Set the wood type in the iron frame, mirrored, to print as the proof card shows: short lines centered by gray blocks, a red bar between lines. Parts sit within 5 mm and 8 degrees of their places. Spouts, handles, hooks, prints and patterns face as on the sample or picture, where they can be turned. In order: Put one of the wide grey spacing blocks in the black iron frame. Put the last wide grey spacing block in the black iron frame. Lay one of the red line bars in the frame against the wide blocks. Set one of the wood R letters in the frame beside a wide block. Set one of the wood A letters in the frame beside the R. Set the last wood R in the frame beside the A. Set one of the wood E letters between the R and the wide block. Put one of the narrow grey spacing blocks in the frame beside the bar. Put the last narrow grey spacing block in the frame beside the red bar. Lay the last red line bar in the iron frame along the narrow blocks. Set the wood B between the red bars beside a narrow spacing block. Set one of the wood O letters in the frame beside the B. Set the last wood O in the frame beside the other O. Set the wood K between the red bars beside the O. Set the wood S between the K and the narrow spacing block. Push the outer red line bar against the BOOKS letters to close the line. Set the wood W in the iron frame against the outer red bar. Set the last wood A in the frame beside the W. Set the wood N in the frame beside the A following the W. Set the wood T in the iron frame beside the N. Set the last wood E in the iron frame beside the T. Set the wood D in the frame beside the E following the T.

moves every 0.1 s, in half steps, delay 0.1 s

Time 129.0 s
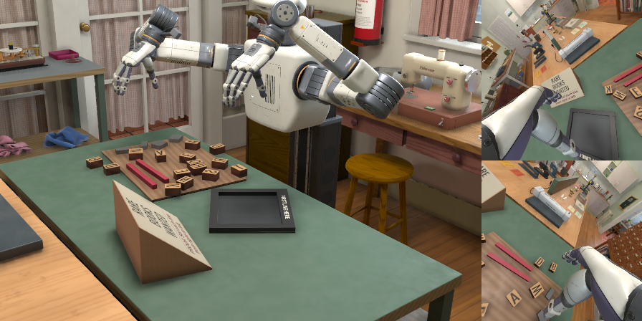C522 R424626709500600500421500439096t515488623i521606624m504606625r487607622l472604602e415612795 L504610633500600500579500561096t515512623i521394624m504394625r487393622l472396602e591610639

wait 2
Ri501500500r500489501l500498501
Ri502500500m501500500r500458494l502476507
Rm502500500r502436467l506446496
Rm502500500r503448447l507438468
Ri501500500r502476454l504461454
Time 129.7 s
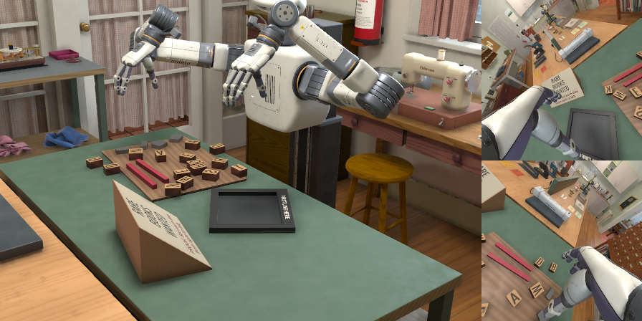C522 R424626709500600500421500439096t515488623i523605624m505606625r488551604l476565606e415612795 L504610633500600500579500561096t515512623i521394624m504394625r487393622l472396602e591610639

Rr501496475l502487462
Rr500500493l500501483
hold
R500496500r500500498 L500496500
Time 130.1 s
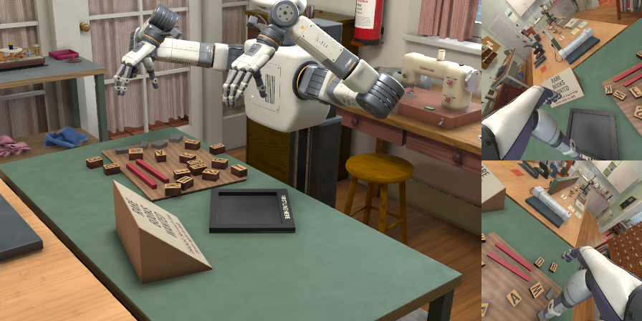C522 R424626709500600500421500439096t515488623i524605624m506606625r490540568l478539562e415612795 L504610633500600500579500561096t515512623i521394624m504394625r487393622l472396602e591610639

R500488500l501500499e500488500 L500488500e500488500
R500476500e500476500 L500476500e500476500
R500464500e500464500 L500464500e501464501
R500456500e501458499 L500456500e497460500
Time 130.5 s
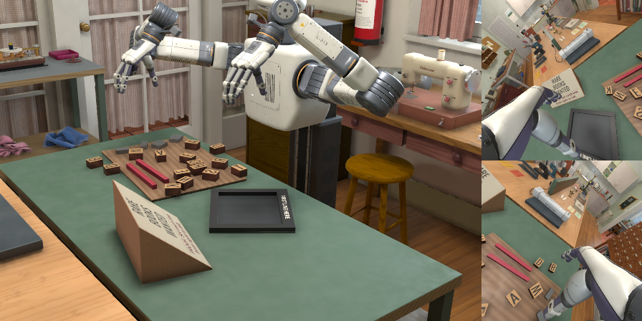C522 R424623709500600500421500439096t515488623i524605624m506606625r490540566l479539560e415610795 L504608633500600500579500561096t515512623i521394624m504394625r487393622l472396602e591608639

R500450500e501456499 L500450500e496458499
R500454500e501456499 L500452500e496458499
R500460500e500460500 L500460500e500460500
R500464500e500462500 L500464500e503462500
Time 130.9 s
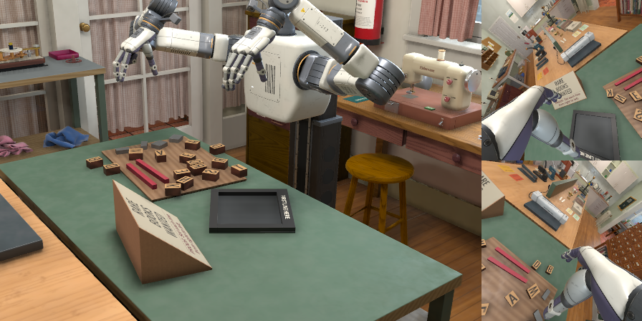C522 R424614709500600500421500439096t515488623i524605624m506606625r490540566l479539560e416601794 L504599633500600500579500561096t515512623i521394624m504394625r487393622l472396602e590599639

R500460500e500460500 L500460500e501460499
R500456500e500456500 L500456500e500456500
R500456500e500456500 L500456500e500456500
R500458500e500458500 L500458500e501458501
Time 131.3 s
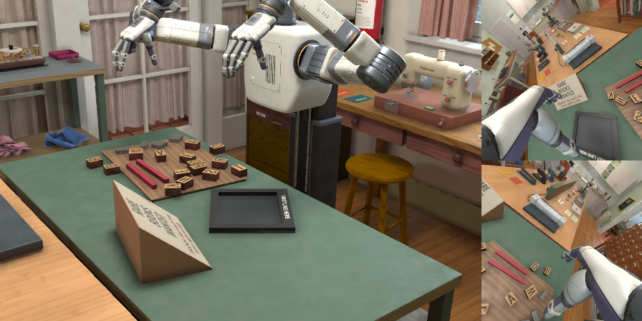C522 R424605709500600500421500439096t515488623i524605624m506606625r490540566l479539560e416591794 L504590633500600500579500561096t515512623i521394624m504394625r487393622l472396602e590589639

R500460500e500460500 L500460500e500460500
R500460500e500460500 L500460500e500460500
R500460500e500460500 L500460500e500460500
R500462500e500462500 L500462500e500460500
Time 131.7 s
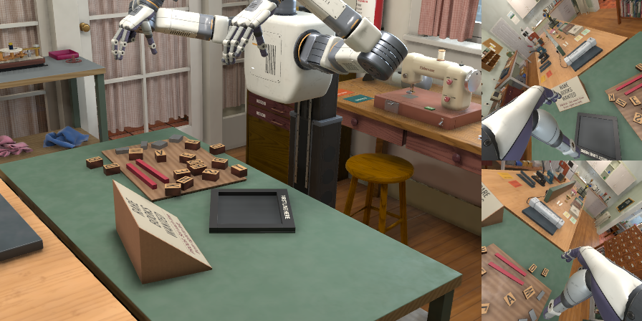C522 R424597709500600500421500439096t515488623i524605624m506606625r490540566l479539560e416583794 L504581633500600500579500561096t515512623i521394624m504394625r487393622l472396602e590581639

R500460500e500460500 L500460500e500460500
R500460500e500460500 L500460500e500460500
R500460500e500460500 L500460500e500460500
R500460500e500460500 L500460500e500460500
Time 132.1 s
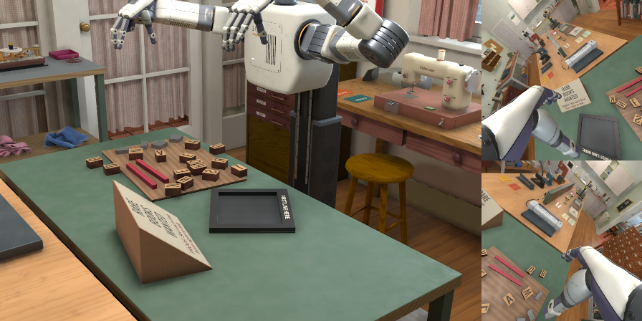C522 R424590709500600500421500439096t515488623i524605624m506606625r490540566l479539560e416577794 L504575633500600500579500561096t515512623i521394624m504394625r487393622l472396602e590575639

R500460500e500460500 L500460500e500460500
R500460500e500460500 L500460500e500460500
R500462500e500460500 L500462500e500460500
R500466500e499462501 L500466500e503462500
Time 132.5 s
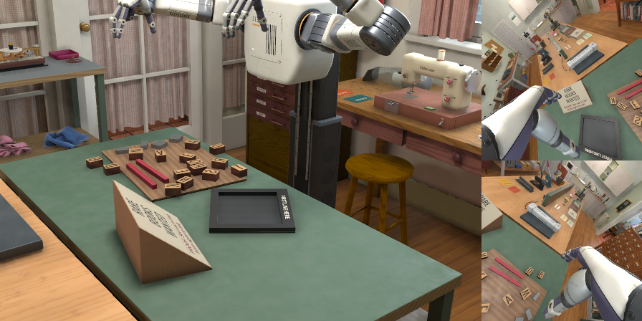C522 R424582709500600500421500439096t515488623i524605624m506606625r490540566l479539560e416569794 L504567633500600500579500561096t515512623i521394624m504394625r487393622l472396602e590567639

R500474500e497468503 L500474500e507466501
R500484500 L500484500e506480500
Le503492500
hold
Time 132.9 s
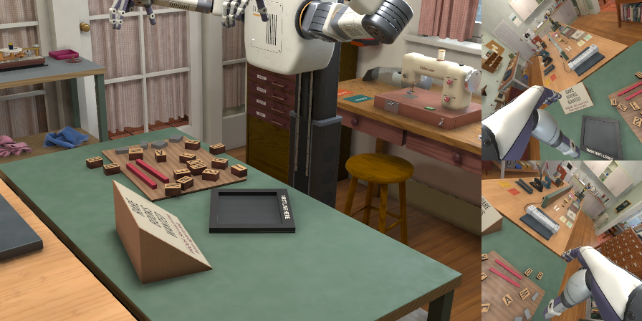C522 R424577709500600500421500439096t515488623i524605624m506606625r490540566l479539560e415563795 L504561633500600500579500561096t515512623i521394624m504394625r487393622l472396602e591561639

hold
hold
hold
B500501500
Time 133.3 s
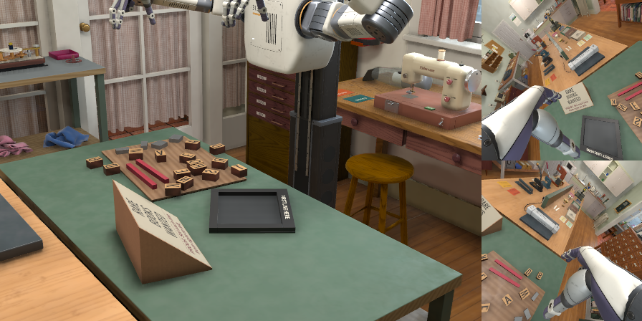C522 R424577709500600500421500439096t515488623i524605624m506606625r490540566l479539560e415563795 L504561633500600500579500561096t515512623i521394624m504394625r487393622l472396602e591561639

B500506500
B500515500
B500526500
B500536500
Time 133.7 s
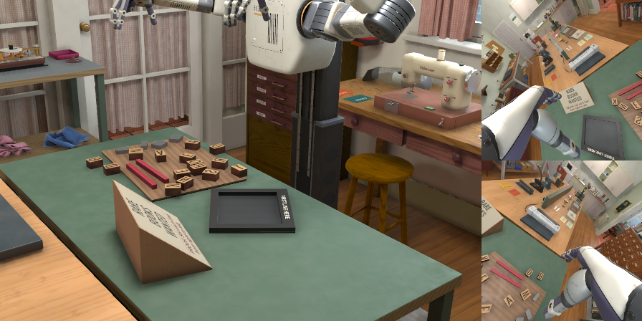C522 R426577707500600500421500439096t515488623i524605624m506606625r490540566l479539560e417563793 L506561631500600500579500561096t515512623i521394624m504394625r487393622l472396602e592561637

B501544500
B501553500
B500559500
B500564500
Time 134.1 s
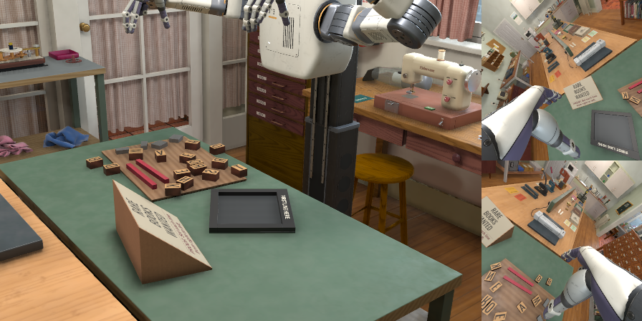C522 R438577690500600500421500439096t515488623i524605624m506606625r490540566l479539560e428563778 L518561614500600500579500561096t515512623i521394624m504394625r487393622l472396602e603561622

B500568500
B500569500
B501569500
B501567500
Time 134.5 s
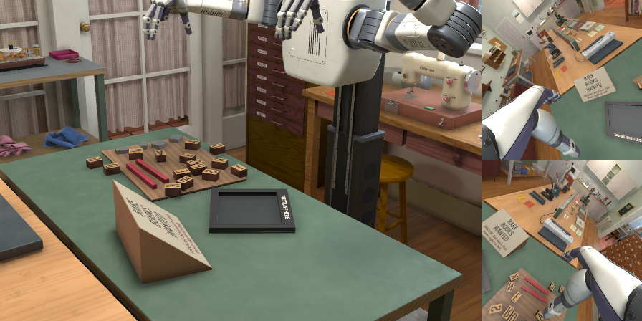C522 R456577667500600500421500439096t515488623i524605624m506606625r490540566l479539560e445563756 L536561591500600500579500561096t515512623i521394624m504394625r487393622l472396602e620561600

B500564500
B500560500
B501553500
B501547500
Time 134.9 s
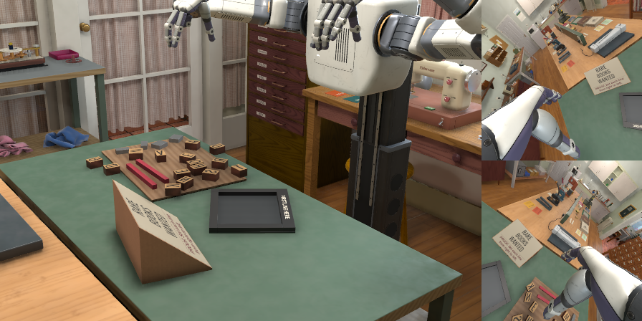C522 R474577643500600500421500439096t515488623i524605624m506606625r490540566l479539560e465563729 L554561567500600500579500561096t515512623i521394624m504394625r487393622l472396602e640561573

B500538500
B500529500
B500519500
B500509500
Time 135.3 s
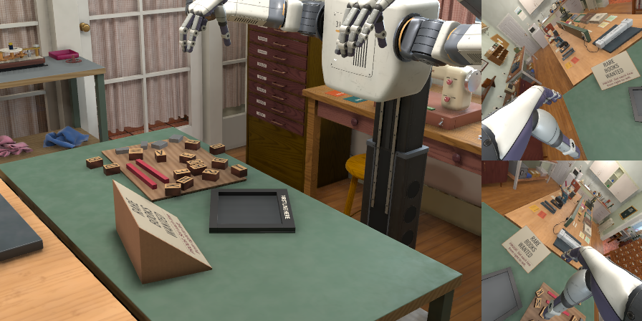C522 R482577632500600500421500439096t515488623i524605624m506606625r490540566l479539560e473563718 L562561556500600500579500561096t515512623i521394624m504394625r487393622l472396602e648561562

hold
hold
hold
hold
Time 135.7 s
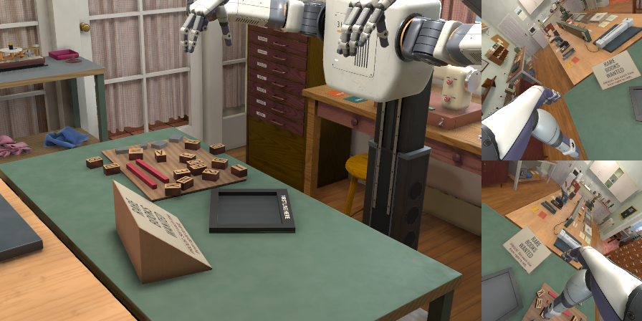C522 R481577633500600500420500439096t515488623i524605624m506606625r490540566l479539560e473563718 L562561557500600500579500561096t515512623i521394624m504394625r487393622l472396602e649561562

hold
hold
hold
hold
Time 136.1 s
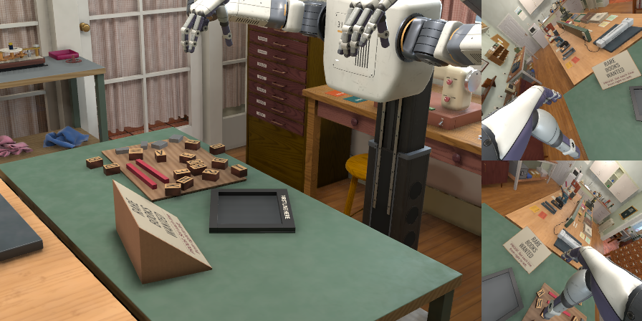C522 R482577632500600500421500439096t515488623i524605624m506606625r490540566l479539560e473563718 L562561556500600500579500561096t515512623i521394624m504394625r487393622l472396602e649561562

hold
hold
R504504498500498497500
R507508498498498493500
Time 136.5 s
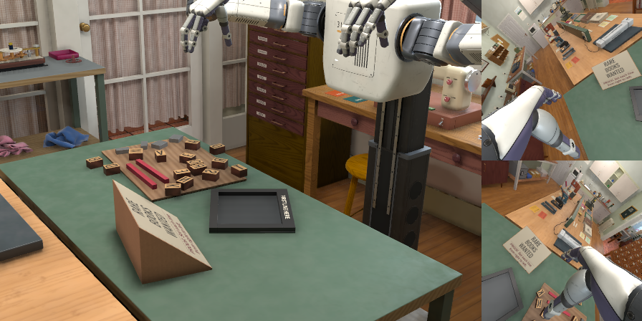C522 R482577632500600500421500439096t515488623i524605624m506606625r490540566l479539560e473563718 L562561556500600500579500561096t515512623i521394624m504394625r487393622l472396602e649561562

R511512499498496487500
R515516498498494485500e497510506
R521520497497494479500e496514510
R527522497497492473500e495518514
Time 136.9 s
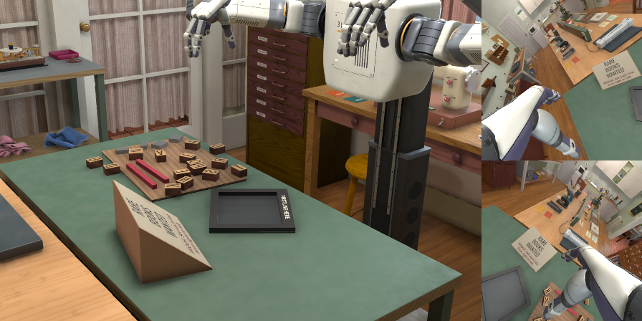C522 R485579631509600499423506437096t515488623i524605624m506606625r490540566l479539560e473565718 L562561556500600500579500561096t515512623i521394624m504394625r487393622l472396602e649561562

R531522498495492469500e496518513
R535522497494490465500e495524517
R541520499492490461500e495528517
R547516499490492454500e495532520
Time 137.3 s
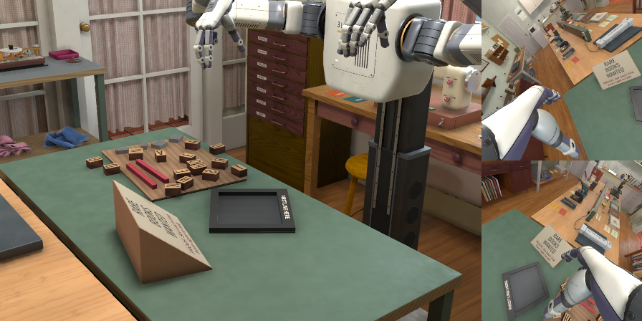C522 R492584631530595497430520432096t515488623i524605624m506606625r490540566l479539560e472568721 L562561556500600500579500561096t515512623i521394624m504394625r487393622l472396602e649561562

R550512501490492448500e496536523
R552506501488492444500e496538523
R553494504488494441500e497536527
R553486507487496437500e499538531
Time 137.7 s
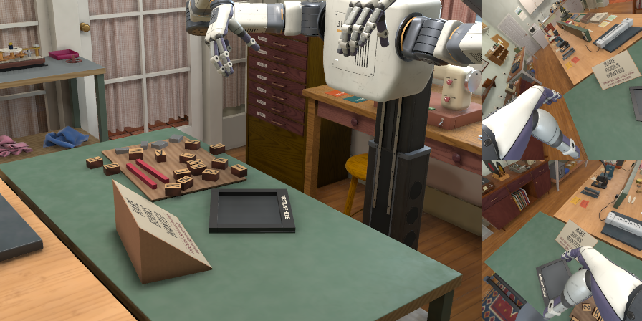C522 R503585631561579493444537426096t515488623i524605624m506606625r490540566l479539560e471575725 L562561556500600500579500561096t515512623i521394624m504394625r487393622l472396602e649561562

R547472507486500431500e500540530
R540460509486502426500e502542534
R530450511487504421500e503542535
R516438512486506420500e505540539
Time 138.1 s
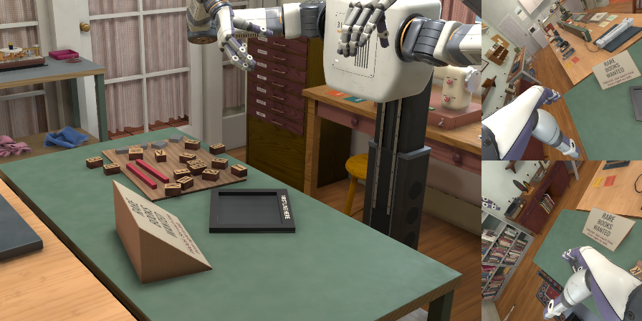C522 R514577632590542487465552422096t515488623i524605624m506606625r490540566l479539560e471583731 L562561556500600500579500561096t515512623i521394624m504394625r487393622l472396602e649561562

R499430513487510416500e508544539
R480422514488514411500e510542543
R458422514491518408500e511538545
R434424516492520407500e514540547
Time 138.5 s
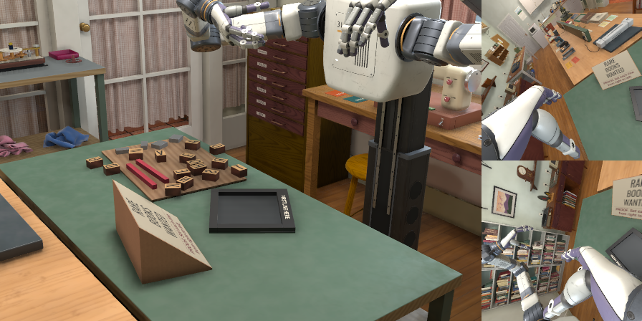C522 R513561634597485478491558419096t515488623i524605624m506606625r490540566l479539560e473591739 L562561556500600500579500561096t515512623i521394624m504394625r487393622l472396602e649561562

R412430518495522404500e515536546
R391440520497522404500e518538549
R371456524500524401500e520532550
R354474528501526399500e521528554
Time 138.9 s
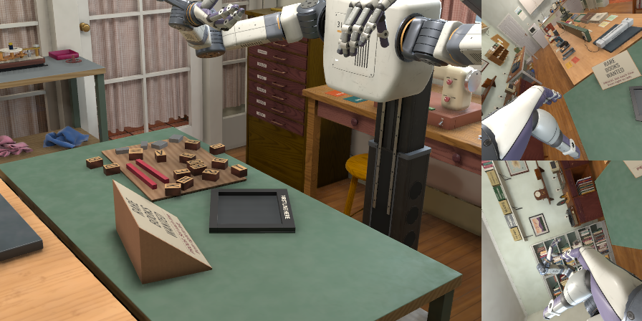C522 R494546638564431467515553417096t515488623i524605624m506606625r490540566l479539560e476598748 L562561556500600500579500561096t515512623i521394624m504394625r487393622l472396602e649561562

R343498532504528399500e524528554
R333524536508528398500e526526552
R334550542511526397500e526520552
R341574546511524397500e526514552
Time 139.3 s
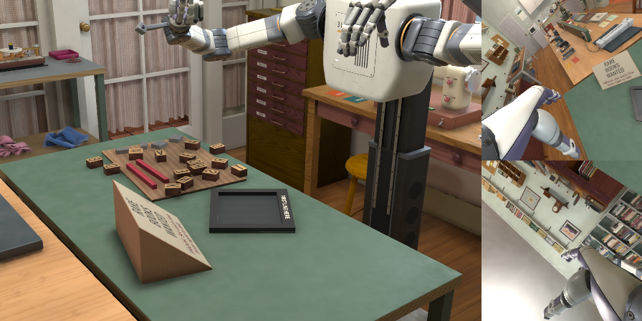C522 R460546644500409457531540414096t515488623i524605624m506606625r490540566l479539560e480603759 L562561556500600500579500561096t515512623i521394624m504394625r487393622l472396602e649561562

R350598551514524397500e527510551
R364618556516522399500e528508549
R384634560518522401500e527504548
R403646564521522401500
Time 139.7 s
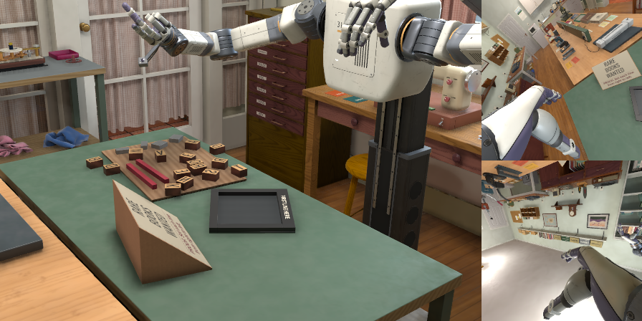C522 R429566654438436455540524412096t515488623i524605624m506606625r490540566l479539560e485604769 L562561556500600500579500561096t515512623i521394624m504394625r487393622l472396602e649561562

R422658570526522402500e524492543
R439662577530522406500e521484540
R459658584538520413500e518482534
R475640588544516424500e513482528
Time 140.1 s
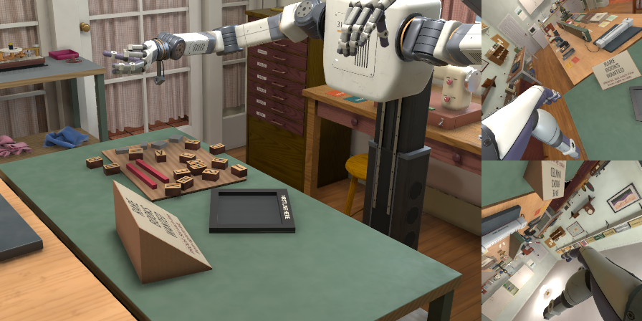C522 R413600668408496460539515409096t515488623i524605624m506606625r490540566l479539560e490602778 L562561556500600500579500561096t515512623i521394624m504394625r487393622l472396602e649561562

R488614589545510438500e507478519
R496590588547506448500e502474515
R504570589546502455500e501476511
R509554589543500461500
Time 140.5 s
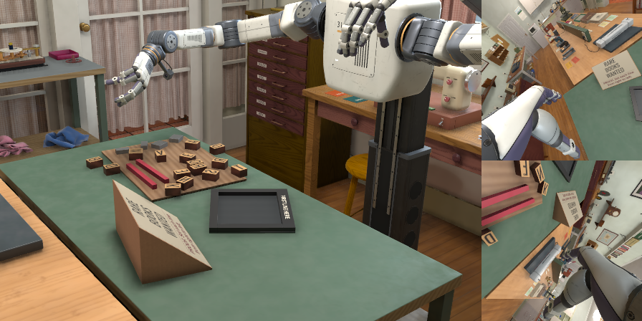C522 R411623686414544473541526413096t515488623i524605624m506606625r490540566l479539560e492598782 L562561556500600500579500561096t515512623i521394624m504394625r487393622l472396602e649561562

R516540587540498464500
R520530585536494465500
R523520582533492466500
R527512578531490469500
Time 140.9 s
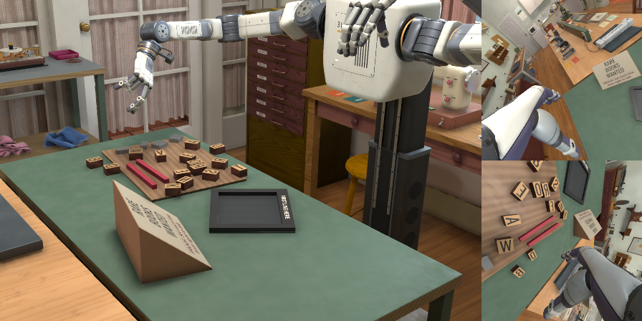C522 R416632706431571487553537424096t515488623i524605624m506606625r490540566l479539560e492593785 L562561556500600500579500561096t515512623i521394624m504394625r487393622l472396602e649561562

R528504573527490470500
R531498568524490470500
R532494563520490472500
R533492559518490473500
